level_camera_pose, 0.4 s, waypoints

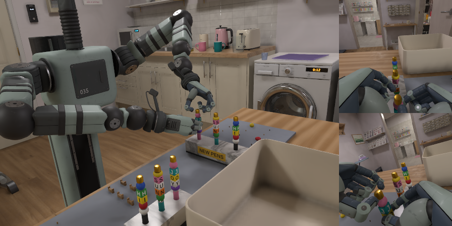R 65 301 763, 64 38 67, 73 0 -69, 2, tips 13 27 104, 14 47 105, 5 38 53, -8 36 47. L 66 266 765, -30 71 -64, -91 -2 41, 17, tips 14 -19 90, 14 -60 91, 5 -37 62, -8 -34 55. Base. Camera 410, -3 32 95, 100 8 0
R516575441564538567573500431002t500500500i500500500m500500500r500500500 L516567441470571436409498541017t500500500i500500500m500500500r500500500 B500500500

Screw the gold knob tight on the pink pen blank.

R516575440563538567573499432000t506538478i509464474 L517567441493571430400500509008t501492498i501508498
